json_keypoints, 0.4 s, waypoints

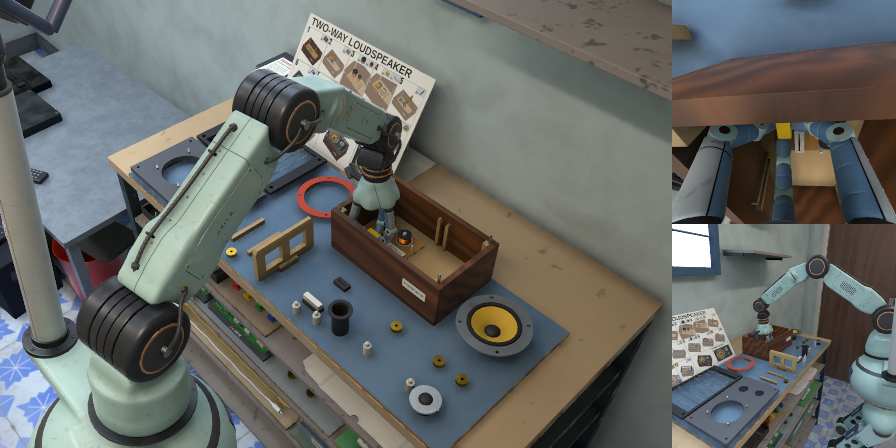R 553 70 58, -8 -12 -99, 81 -59 0, 18, tips 0 -18 145, 15 8 146, -15 8 145. Base. Camera -233 -644 1115, 49 52 -70, 73 -68 0
{"arm": {"points": [562.4, 84.0, 177.1, 537.3, 81.5, 58.2, 568.4, 58.9, 58.3], "thumb": [0.0, -17.9, 145.3], "index": [14.9, 8.4, 145.8], "middle": [-14.6, 8.0, 145.2]}, "base": [0.0, 0.0, 0.000]}

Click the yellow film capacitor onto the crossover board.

{"arm": {"points": [561.9, 84.9, 198.8, 536.5, 82.3, 79.9, 567.8, 59.5, 80.0], "thumb": [0.0, -18.5, 145.1], "index": [14.3, 7.8, 145.5], "middle": [-14.3, 7.9, 144.9]}, "base": [-0.3, -0.2, 0.000]}
